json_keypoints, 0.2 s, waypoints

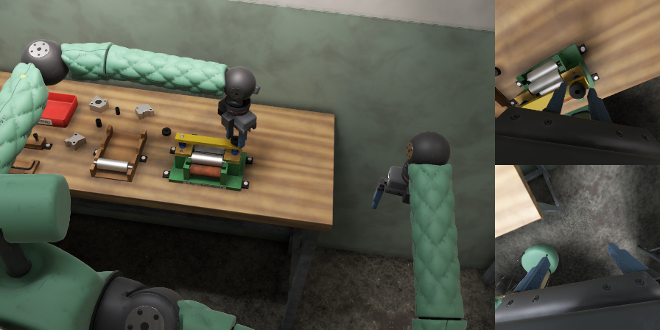R 510 -714 235, 0 0 -100, 0 -100 0, 110. L 696 -253 147, 0 0 -100, -54 -84 0, 40. Base. Camera -305 -482 1228, 64 12 -76, 25 -97 6
{"right": {"points": [510.4, -714.4, 355.4, 510.2, -649.3, 235.5, 510.1, -779.3, 235.4]}, "left": {"points": [695.9, -253.3, 267.4, 679.7, -278.2, 147.4, 712.2, -228.0, 147.4]}, "base": [0.0, 0.0, 0.000]}

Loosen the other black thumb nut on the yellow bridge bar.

{"right": {"points": [510.6, -714.2, 355.2, 510.3, -649.3, 235.2, 510.2, -779.3, 235.2]}, "left": {"points": [696.9, -253.5, 266.7, 670.7, -267.8, 146.7, 723.0, -238.8, 146.7]}}
